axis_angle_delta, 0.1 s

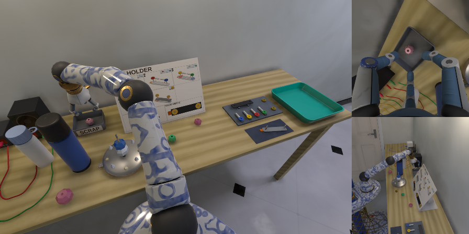R 710 -146 1013, 30 -15 -94, -84 43 -34, 57, tips 0 -37 147, 32 18 147, -31 18 147. Base. Camera -11 86 1563, 43 -57 -70, -80 -60 0

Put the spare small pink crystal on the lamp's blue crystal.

position: -4.6 -0.8 2.7; rotation: 0.04 0.24 -0.97 3.1; gripper: 5.7; thumb: 0.0 0.0 0.0; index: 0.0 0.0 0.0; middle: 0.0 0.0 0.0
base: 0.0 0.0 0.0
